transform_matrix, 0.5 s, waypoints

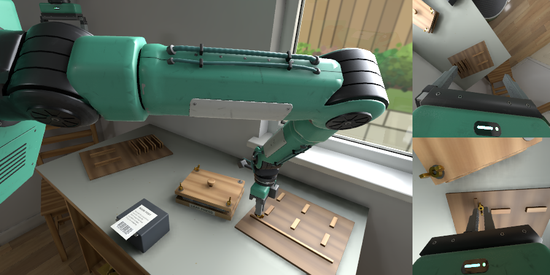R 345 -641 45, 0 0 -100, 83 -56 0, 13. L 607 19 541, 0 0 -100, 0 100 0, 110. Base. Camera -252 -444 614, 90 -1 -45, -1 -100 1
right matrix: 0.564 0.826 0.001 0.345 0.826 -0.564 0.001 -0.641 0.001 0.000 -1.000 0.045; gripper: 0.013
left matrix: -1.000 -0.001 -0.002 0.607 -0.001 1.000 0.002 0.019 0.002 0.002 -1.000 0.541; gripper: 0.110
base: 0.000 0.000 0.000

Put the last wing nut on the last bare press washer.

right matrix: 0.571 0.821 0.000 0.344 0.821 -0.571 0.002 -0.641 0.002 -0.001 -1.000 0.030
left matrix: -1.000 -0.001 -0.002 0.606 -0.001 1.000 0.001 0.019 0.002 0.001 -1.000 0.541
